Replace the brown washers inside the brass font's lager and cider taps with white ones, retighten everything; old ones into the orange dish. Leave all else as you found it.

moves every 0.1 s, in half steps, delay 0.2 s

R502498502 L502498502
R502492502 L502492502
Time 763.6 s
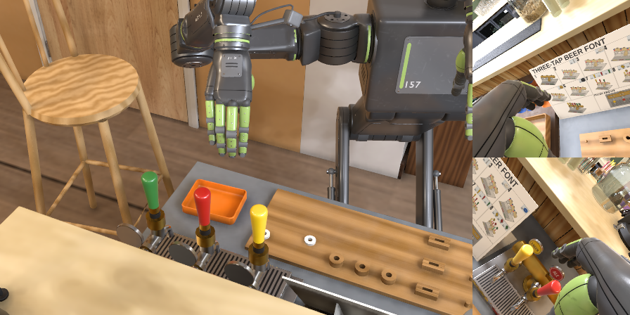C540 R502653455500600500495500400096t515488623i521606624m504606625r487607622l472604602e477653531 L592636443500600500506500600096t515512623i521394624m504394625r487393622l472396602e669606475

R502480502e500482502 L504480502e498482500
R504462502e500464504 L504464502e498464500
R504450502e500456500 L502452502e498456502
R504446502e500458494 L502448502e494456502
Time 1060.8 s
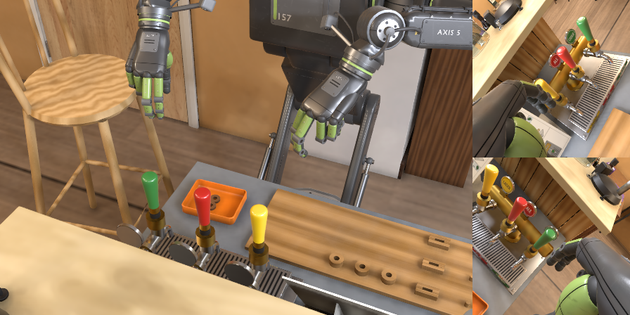C540 R463662493500600499488499401070t515504624i524589626m506590626r490540566l479539560e420621579 L538662460500600500580500560070t515496624i524411625m506411626r490460566l479461560e632622483

R503496516502488500500e497496516 L509496510
hold
hold
hold
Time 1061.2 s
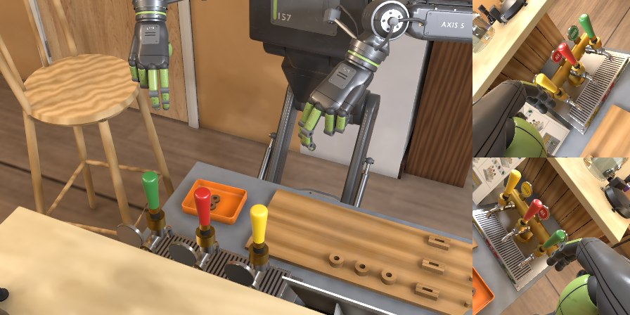C540 R463661498500600500502500400070t515504624i524589626m506590626r490540566l479539560e419621585 L541661463500600500577500563070t515496624i524411625m506411626r490460566l479461560e635622485

hold
hold
hold
R502498502 L500498500
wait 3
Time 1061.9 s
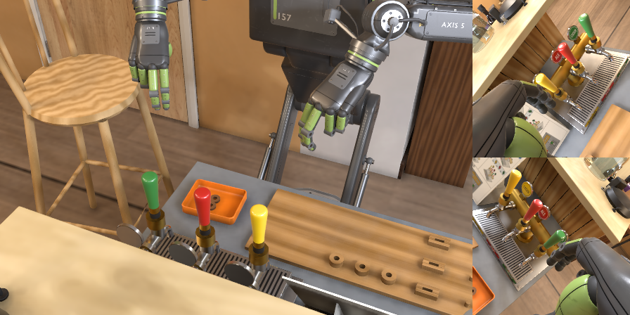C540 R463661498500600500502500400070t515504624i524589626m506590626r490540566l479539560e419621585 L540661462500600500578500563070t515496624i524411625m506411626r490460566l479461560e635622485

hold
hold
L502498502
hold
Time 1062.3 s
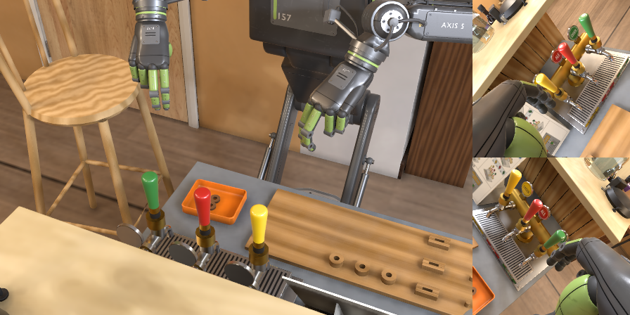C540 R463661498500600500502500400070t515504624i524589626m506590626r490540566l479539560e419621585 L540661462500600500578500563070t515496624i524411625m506411626r490460566l479461560e635622485

hold
hold
hold
hold
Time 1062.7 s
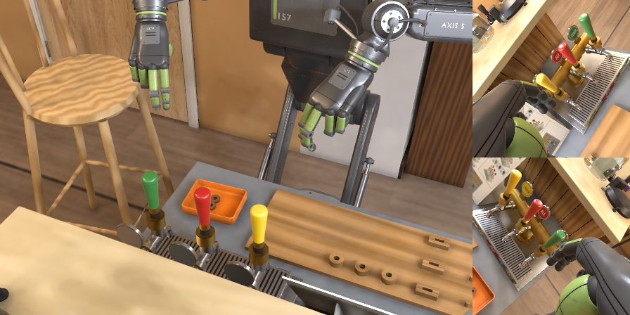C540 R463661498500600500502500400070t515504624i524589626m506590626r490540566l479539560e419621585 L540661462500600500578500563070t515496624i524411625m506411626r490460566l479461560e635622485

done
